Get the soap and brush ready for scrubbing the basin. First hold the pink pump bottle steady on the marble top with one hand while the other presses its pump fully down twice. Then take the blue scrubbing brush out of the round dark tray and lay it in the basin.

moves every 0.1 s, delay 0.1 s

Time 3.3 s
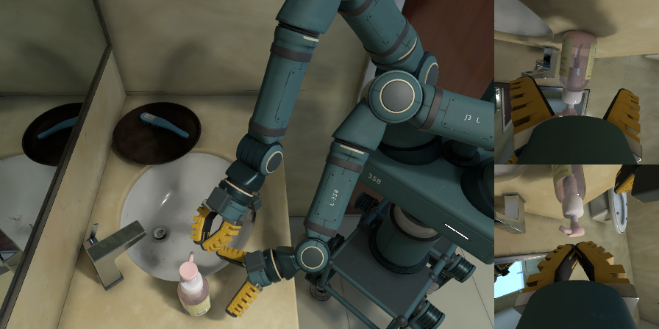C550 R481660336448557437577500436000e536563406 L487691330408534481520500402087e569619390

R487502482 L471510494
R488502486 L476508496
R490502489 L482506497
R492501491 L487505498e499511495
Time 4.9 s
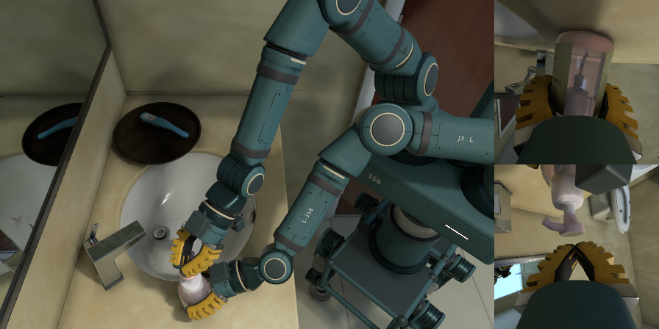C550 R473661326448557437577500436000e533569399 L471697327408534481520500402060e566629381

R499522500
R500519500
R500520501
R499519501
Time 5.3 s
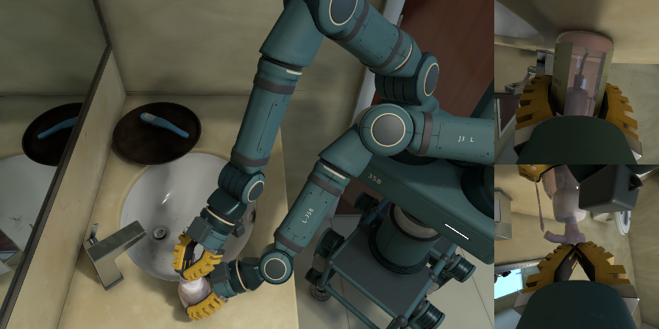C550 R473667326447556436577500436000e530572397 L471697327408534481520500402059e566629380

R499518500
R499517500
hold
hold
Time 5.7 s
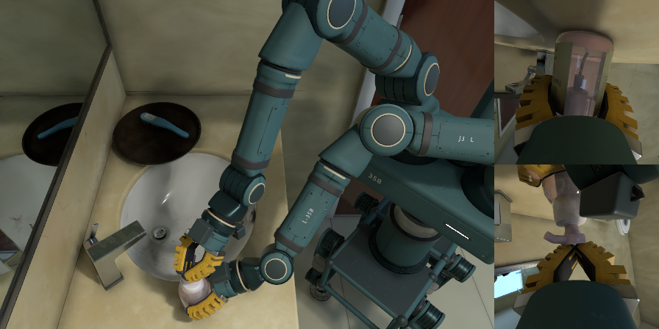C550 R473668326447556436577500436000e529573396 L471697327408534481520500402060e566629380

hold
hold
hold
hold
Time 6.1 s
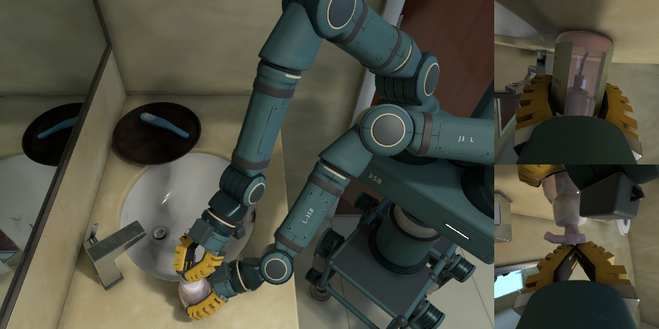C550 R473668326447556436577500436000e529573396 L471697327408534481520500402060e566629380

R498507500
R498497500
R499490500
R499487500
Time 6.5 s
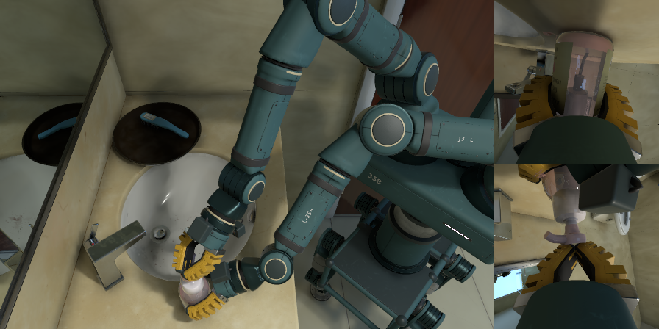C550 R473666326447557436577500436000e530572398 L471697327408534481520500402060e566629381

R499490500
hold
R500506500
R500516500
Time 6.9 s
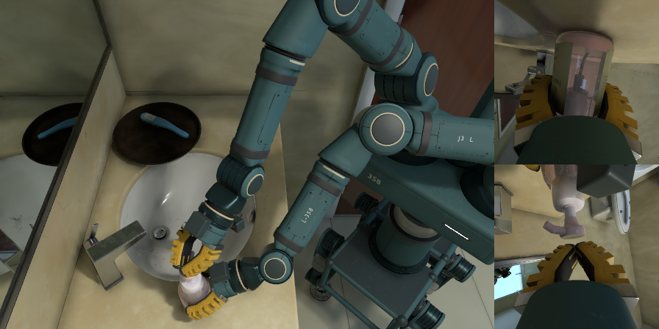C550 R473662326448557437577500436000e532569399 L471697327408534481520500402059e566629381

R500520500
R500519500
R500520501
R499519501
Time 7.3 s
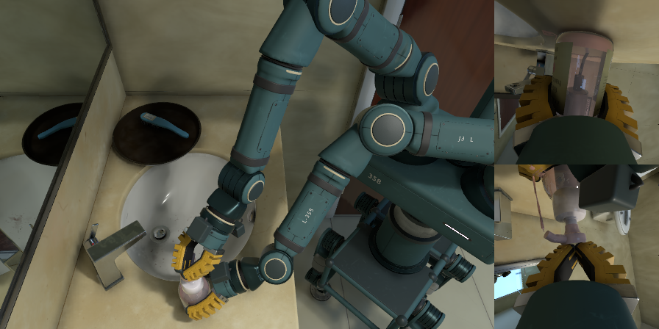C550 R473667326447556436577500436000e530572397 L471697327408534481520500402060e566629381

R499518501
R499517501
hold
hold
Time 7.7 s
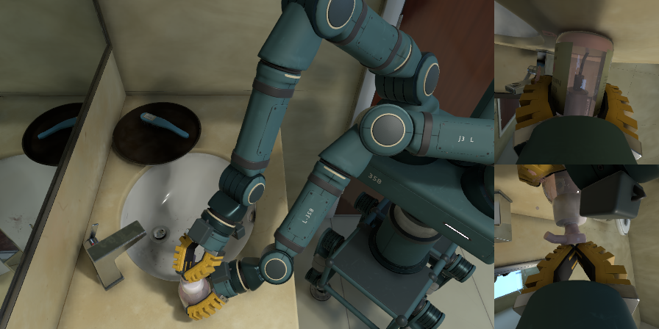C550 R473668326447556436577500436000e529573397 L471697327408534481520500402060e566629380

hold
hold
hold
hold
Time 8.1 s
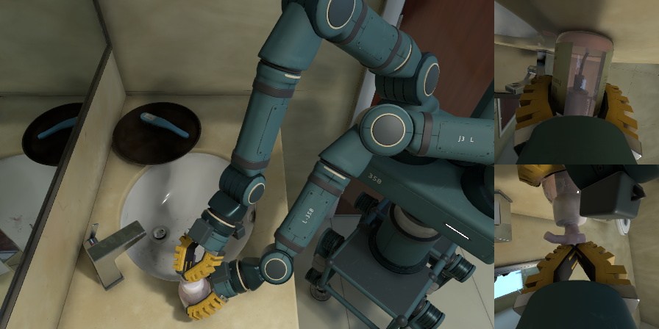C550 R473668326447556436577500436000e529573397 L471697327408534481520500402060e566629381

hold
hold
hold
hold
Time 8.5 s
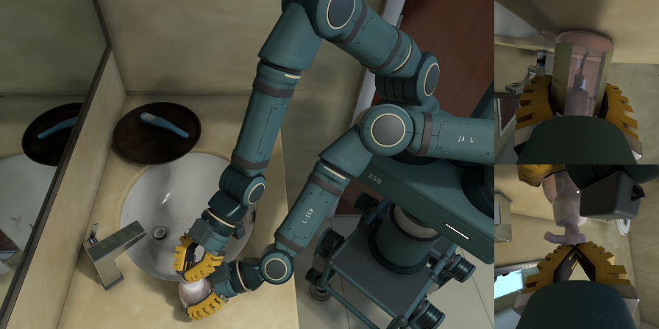C550 R473668326447556436577500436000e529573397 L471697327408534481520500402060e566629381

hold
hold
hold
hold
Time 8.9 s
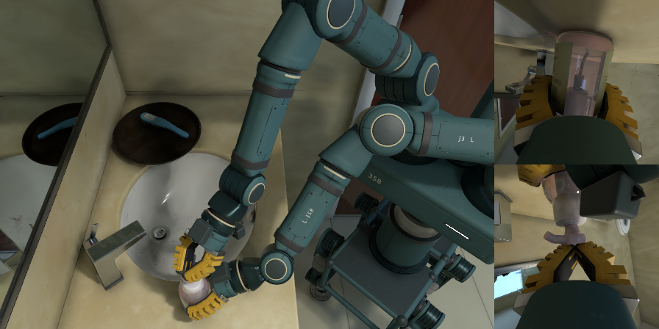C550 R473668326447556436577500436000e529573397 L471697327408534481520500402060e566629381

hold
hold
hold
hold
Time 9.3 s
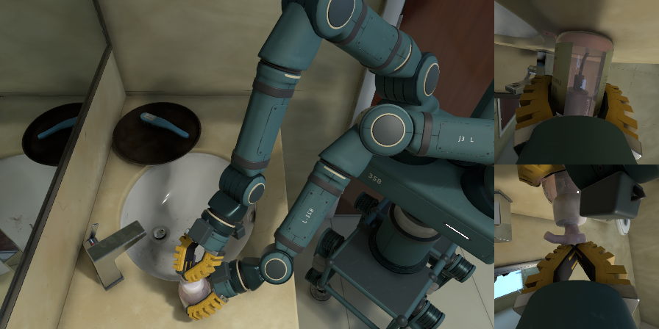C550 R473668326447556436577500436000e529573397 L471697327408534481520500402060e566629381

hold
hold
hold
hold
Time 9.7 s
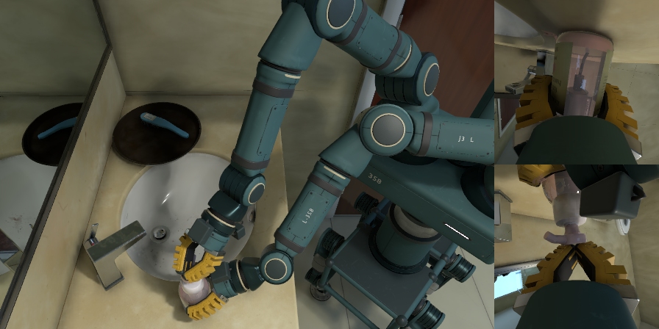C550 R473668326447556436577500436000e529573397 L471697327408534481520500402060e566629381

hold
hold
hold
hold
